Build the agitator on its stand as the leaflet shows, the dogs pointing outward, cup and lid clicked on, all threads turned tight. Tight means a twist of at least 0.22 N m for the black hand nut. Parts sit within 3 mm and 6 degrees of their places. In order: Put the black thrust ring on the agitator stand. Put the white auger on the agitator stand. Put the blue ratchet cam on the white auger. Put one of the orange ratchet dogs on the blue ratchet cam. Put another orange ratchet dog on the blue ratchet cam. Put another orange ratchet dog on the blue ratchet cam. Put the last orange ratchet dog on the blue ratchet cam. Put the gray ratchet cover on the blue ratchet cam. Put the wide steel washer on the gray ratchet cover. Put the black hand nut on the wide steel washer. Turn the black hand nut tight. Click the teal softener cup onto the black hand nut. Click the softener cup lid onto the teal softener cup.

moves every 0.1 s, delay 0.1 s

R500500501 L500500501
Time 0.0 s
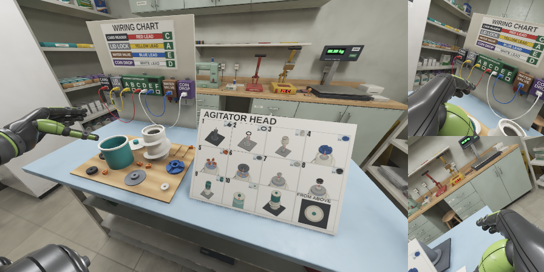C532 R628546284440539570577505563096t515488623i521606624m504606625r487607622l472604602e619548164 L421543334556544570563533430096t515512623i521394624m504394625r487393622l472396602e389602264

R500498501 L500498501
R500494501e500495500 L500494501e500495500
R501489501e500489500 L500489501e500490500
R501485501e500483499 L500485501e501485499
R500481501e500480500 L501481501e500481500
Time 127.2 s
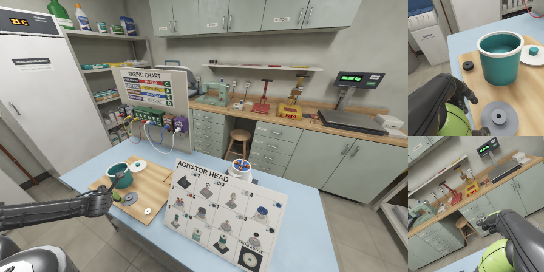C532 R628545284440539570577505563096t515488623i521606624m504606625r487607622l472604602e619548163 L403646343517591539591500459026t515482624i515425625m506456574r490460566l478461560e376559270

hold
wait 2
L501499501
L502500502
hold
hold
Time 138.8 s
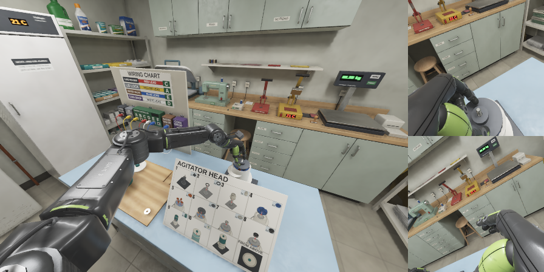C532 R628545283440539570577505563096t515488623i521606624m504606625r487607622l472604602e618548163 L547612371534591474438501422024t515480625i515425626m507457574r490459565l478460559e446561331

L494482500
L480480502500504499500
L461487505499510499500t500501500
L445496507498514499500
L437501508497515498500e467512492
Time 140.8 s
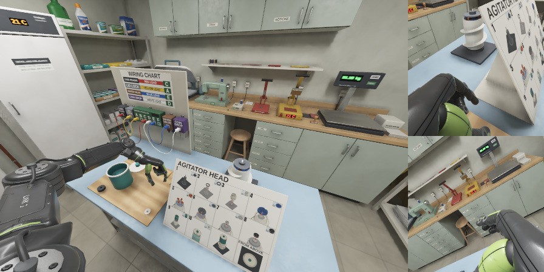C532 R628545284440539570577505563096t515488623i521606624m504606625r487607622l472604602e619548163 L443634353522584451409500459025t515481625i515425626m507457574r490459566l479461559e392570300

L473528478
L484525487500499500500
L492521494500499500500
L498514498
hold
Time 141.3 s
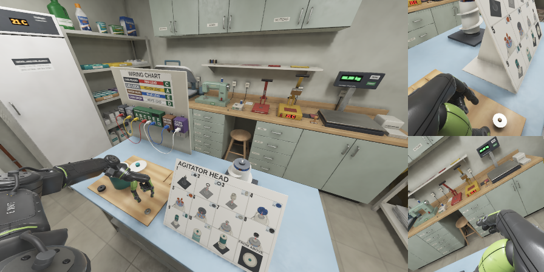C532 R628545284440539570577505563096t515488623i521606624m504606625r487607622l472604602e619548163 L432647345524584451410500456025t515481625i515425626m507457574r490459566l479461559e390570297

hold
hold
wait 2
L501499500
hold
hold
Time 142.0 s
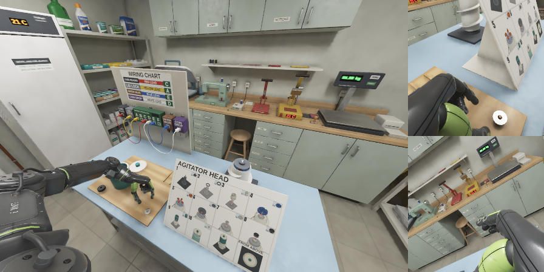C532 R628545284440539570577505563096t515488623i521606624m504606625r487607622l472604602e619548163 L432648345524584451410500456025t515481625i515425626m507457574r490459566l479461559e390571298

hold
L504503490
L507507481
L507510477
L506512479
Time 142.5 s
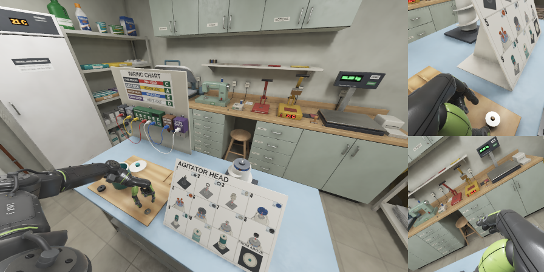C532 R628545284440539570577505563096t515488623i521606624m504606625r487607622l472604602e619548163 L435651339524584451410500456025t515481625i515425626m507457574r490459566l479461559e388570295

L504513486
L502513494
L501508499
hold
hold
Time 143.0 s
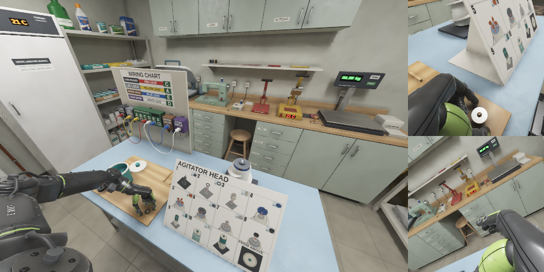C532 R628545284440539570577505563096t515488623i521606624m504606625r487607622l472604602e619548163 L436656335524584451410500456025t516481625i515425626m507457574r490459566l479461559e388571295

hold
Lt499494500i500507500
hold
Lt499494499i500507499
Lt499494499i500507499
Li500506500
Lt500501500i499500500
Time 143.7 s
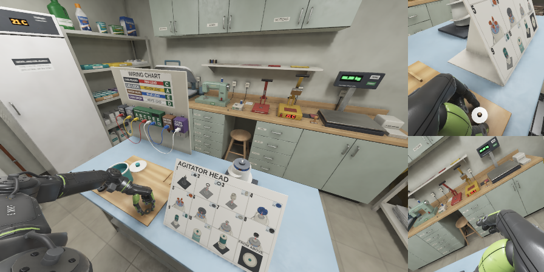C532 R628545284440539570577505563096t515488623i521606624m504606625r487607622l472604602e619548163 L436656335524584451410500456014t515475624i515434625m507457574r490459566l479461559e388571295

Lt500497499i500503499
Lt501492498i502508497m500500497r500500497l500500497
Ll501500497
Li501506499m500500497r500500497
Lt500495499i500503499m500500497r500500497l501500498
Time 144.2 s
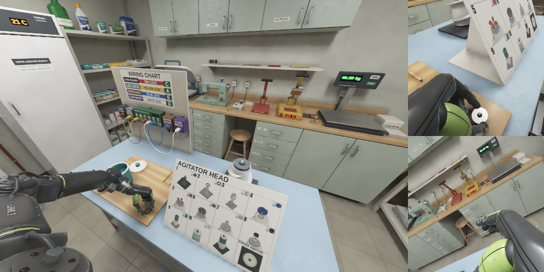C532 R628545284440539570577505563096t515488623i521606624m504606625r487607622l472604602e619548163 L436656335524584451410500456013t515474624i516436625m507457571r490459563l479461557e388571295

Lt500496500m500500497
Lm500500497r500499498l500499498
L500496499
L500491499
L499486500
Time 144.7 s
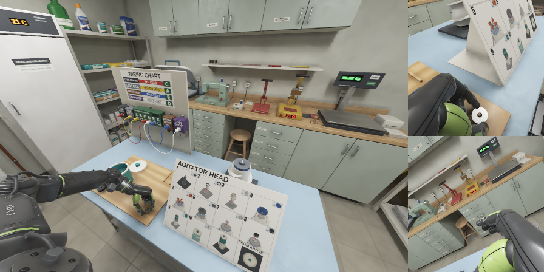C532 R628545284440539570577505563096t515488623i521606624m504606625r487607622l472604602e619548163 L436655335524584451410500456013t515474625i516435625m507457567r490459560l479460554e388571295

L500482500
L504477506499499500500
L513472518499497500500
L521470531500495500500e506499510
L527472540500494500500
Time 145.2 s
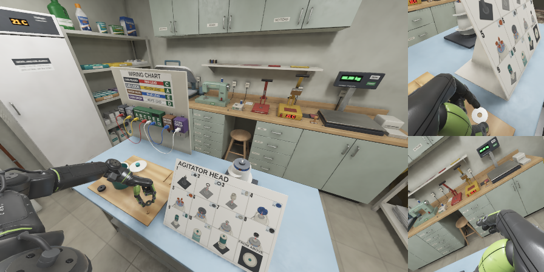C532 R628545284440539570577505563096t515488623i521606624m504606625r487607622l472604602e619548163 L441643343526584452412500452013t515474625i516435625m507457567r490459560l479460554e388567295

L531472544500494500500
L533473544500494500500
L535472543501493500500
L537472540501493500500
L541472535501492500500t501495499e524499525
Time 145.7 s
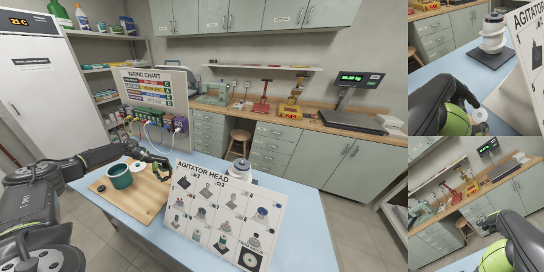C532 R628546284440539570577505563096t515488623i521606624m504606625r487607622l472604602e619548163 L459628366531584455418500442013t515474625i516435625m507457567r490459560l479460554e399572307

L545471531500492500500t501494498i500505499
L548471525500491501500t501493498m500499499r499500499l500499499
L551473519501491501500t500494498m500499498r499499498
L554474513501492500500t500494499i501507499
L556476509501492500500t500494499l500500499
